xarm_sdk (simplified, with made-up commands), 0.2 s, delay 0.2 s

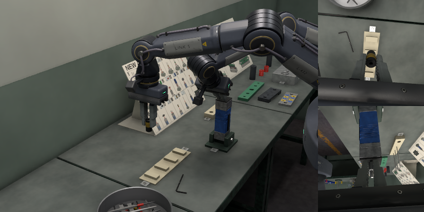R 462 84 203, -13 -69 -71, 98 -18 -1, 9. L 611 370 210, 0 0 -100, 98 -19 0, 18. Base. Camera 179 1306 721, 36 -84 -41, -92 -39 -2
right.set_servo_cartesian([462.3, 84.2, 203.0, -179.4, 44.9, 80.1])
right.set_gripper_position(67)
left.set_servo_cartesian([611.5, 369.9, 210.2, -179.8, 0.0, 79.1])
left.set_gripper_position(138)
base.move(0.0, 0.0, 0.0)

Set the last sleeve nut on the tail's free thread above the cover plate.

right.set_servo_cartesian([463.8, 83.8, 205.4, -179.8, 44.3, 75.2])
right.set_gripper_position(0)
left.set_servo_cartesian([611.6, 369.9, 209.9, -179.8, 0.0, 79.2])
left.set_gripper_position(93)
base.move(-0.1, -0.2, 0.0)
